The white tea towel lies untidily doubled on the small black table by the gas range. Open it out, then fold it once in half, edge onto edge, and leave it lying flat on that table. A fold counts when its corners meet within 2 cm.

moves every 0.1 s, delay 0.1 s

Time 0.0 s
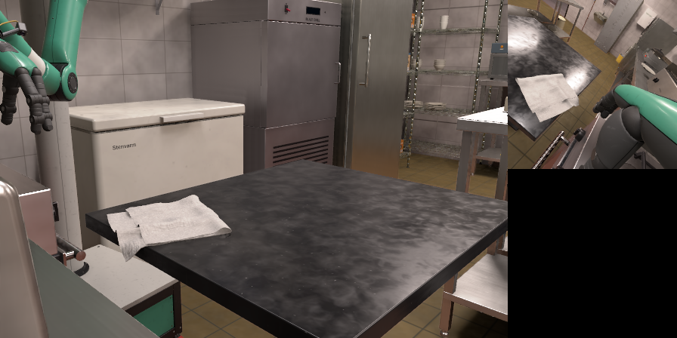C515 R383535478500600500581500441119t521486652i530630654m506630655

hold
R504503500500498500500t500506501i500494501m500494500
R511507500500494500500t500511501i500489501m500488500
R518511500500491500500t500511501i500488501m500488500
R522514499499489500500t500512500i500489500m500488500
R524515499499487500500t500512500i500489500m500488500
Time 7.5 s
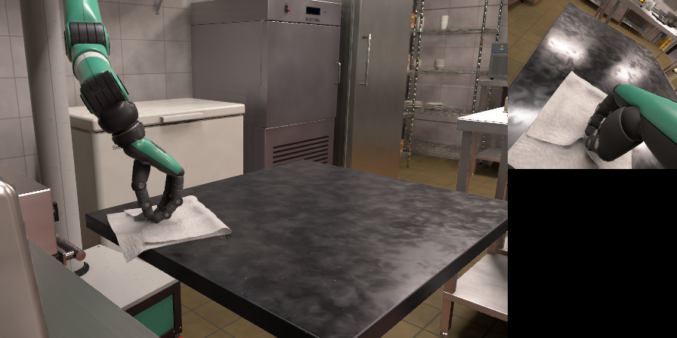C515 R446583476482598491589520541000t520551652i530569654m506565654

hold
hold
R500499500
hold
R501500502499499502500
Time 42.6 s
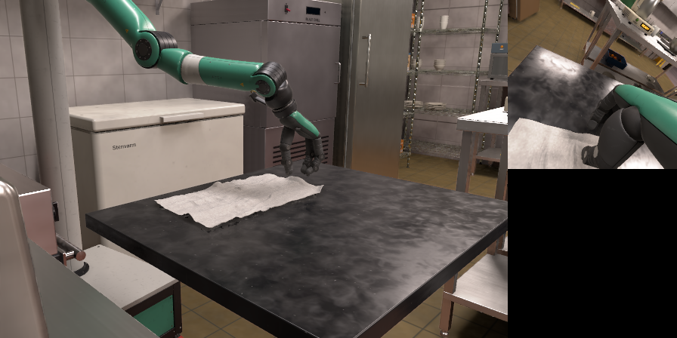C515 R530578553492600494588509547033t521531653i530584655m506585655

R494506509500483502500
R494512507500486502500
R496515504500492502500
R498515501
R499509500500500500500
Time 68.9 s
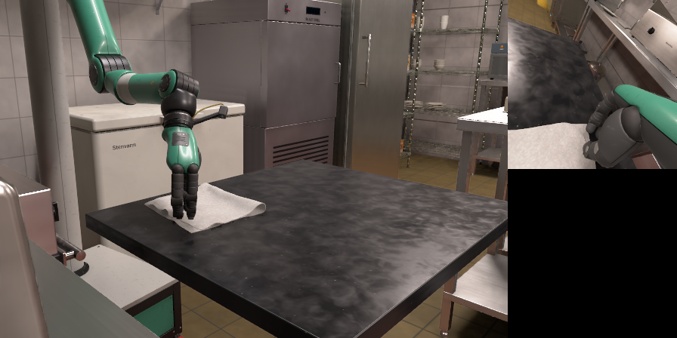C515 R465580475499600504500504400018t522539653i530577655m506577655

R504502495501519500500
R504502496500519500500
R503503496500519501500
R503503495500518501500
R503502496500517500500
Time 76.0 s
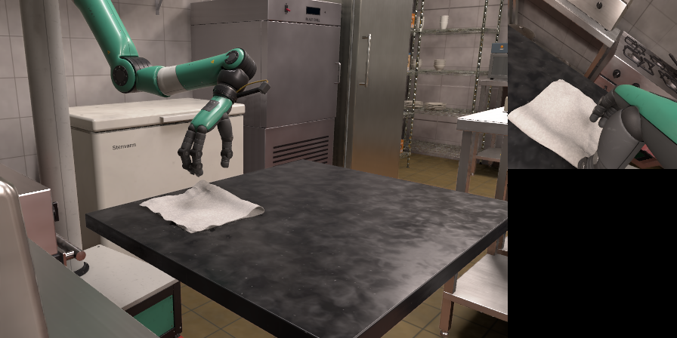C515 R474569524502600502429503430070t521513653i530603655m506603655

R506516533500504500500
R505515522
R503513512501501500500
R501507506
R500502502501500500500
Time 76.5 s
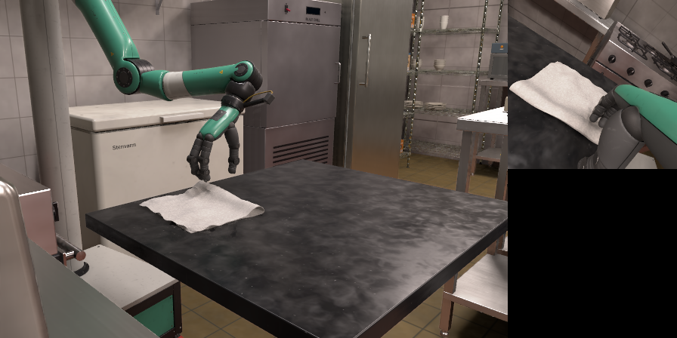C515 R477577537503600502425503434070t521513653i530603655m506603655

hold
hold
R500503500
R501507501
R503508502
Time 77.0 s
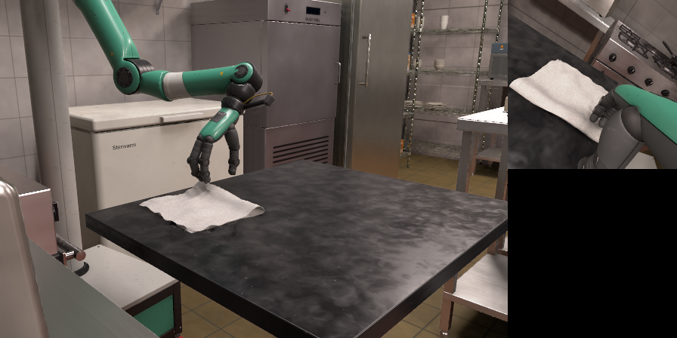C515 R477579537503600502425504434070t521513653i530603655m506603655

R505506504
R506505505
R505504505
R503503503
hold
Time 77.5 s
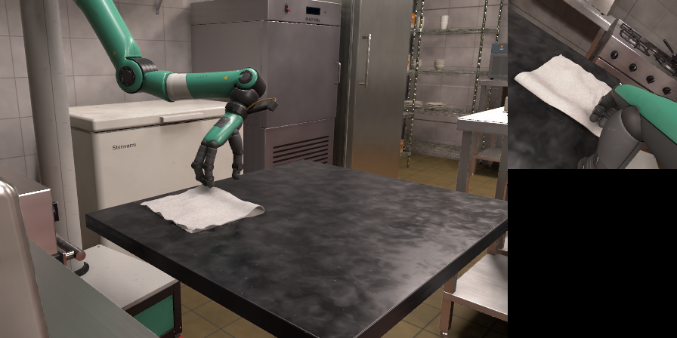C515 R479581539502600502425503434070t521513653i530603655m506603655

hold
hold
R501501501
R502503502
R503505502
R502505501
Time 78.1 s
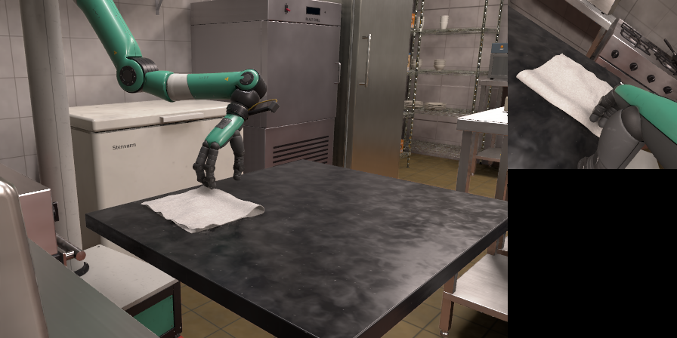C515 R480582540503600502425504434070t521513653i530603655m506603655

R501503500
hold
hold
R500493500t500497500i500502500m500502500
R500484500t500492500i500508500m500508500
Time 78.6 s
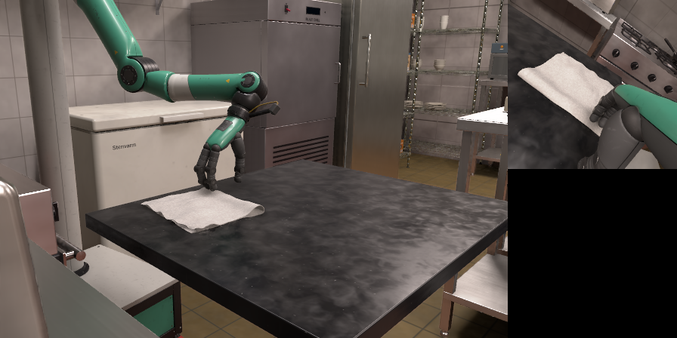C515 R481583540503600502425504434070t521513653i530603655m506603655

R498474499499497500500t500486500i500513500m500513500
R496469497499494501500t500483500i500516500m500517500
R493472495498490502500t501483499i500516499m500517499
R491477494497487502500t501486499i500512499m500514500
R489480494496486502500i500508499
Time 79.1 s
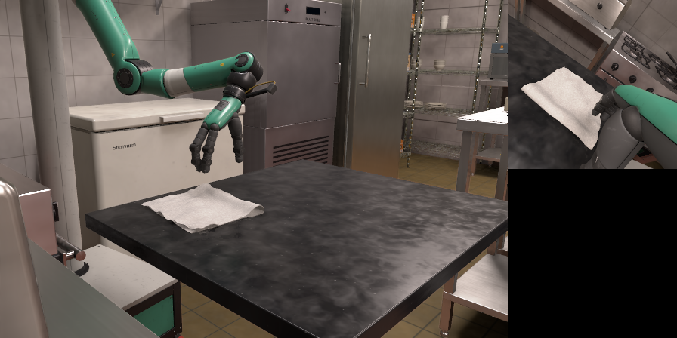C515 R478569538501600500434501425113t521492653i530624655m506624655

R489480493496485502500m500504500
R489480493496485503500
R489480493496485503500
R489481494496485502500
R489481494496486502500
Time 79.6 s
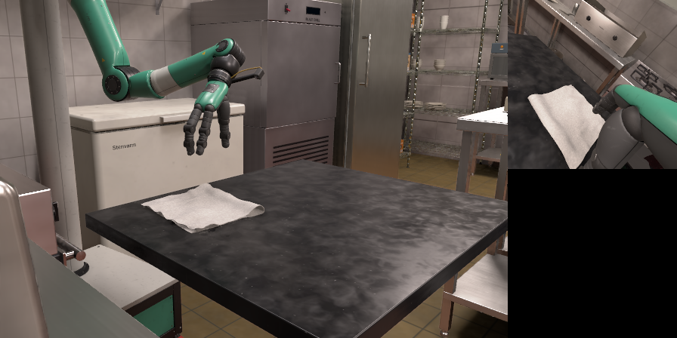C515 R472558534498600493458493409119t522486652i530628654m506630655

R491482494496487502500
R492484494497488502500
R493488496498491501500
R495492497499494501500
hold
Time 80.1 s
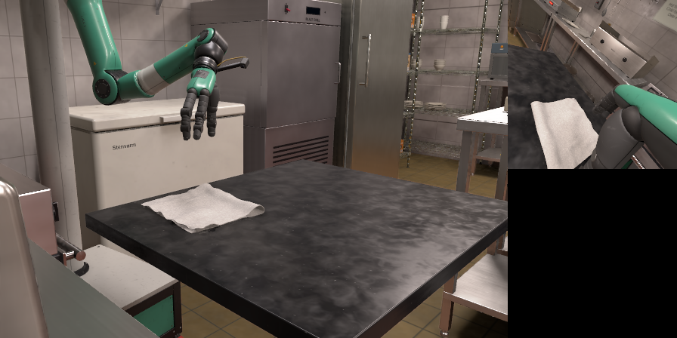C515 R467549531497599487480487403119t522486652i530628654m506630655

hold
R500500500499500500500
hold
hold
hold
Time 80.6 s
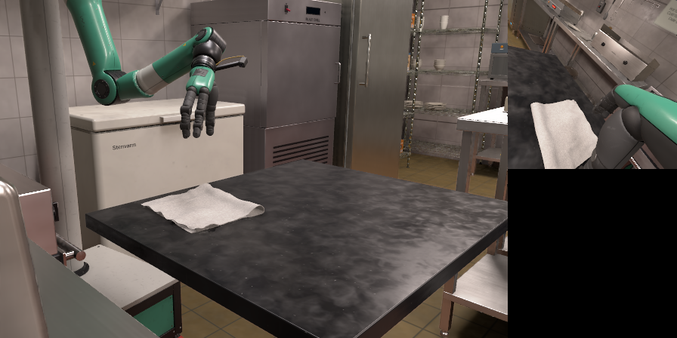C515 R467548531497599486481486403119t522486652i530628654m506630655

hold
hold
hold
hold
hold
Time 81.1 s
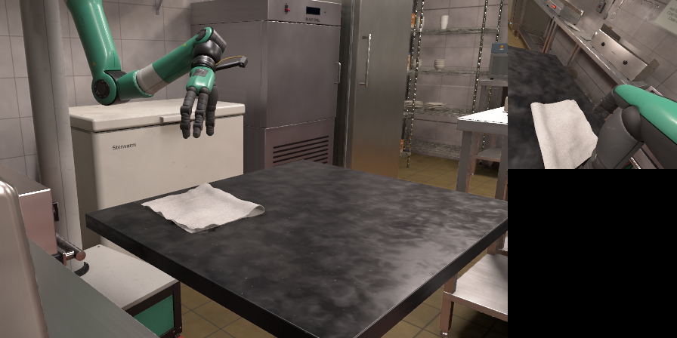C515 R467549531497599486481486403119t522486652i530628654m506630655

hold
hold
hold
hold
hold
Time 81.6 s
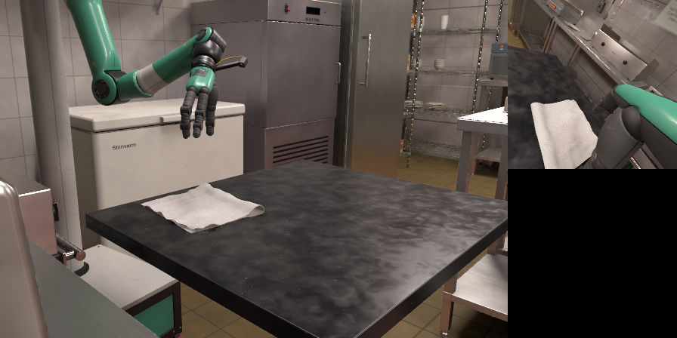C515 R467549531497599486481486403119t522486652i530628654m506630655

done
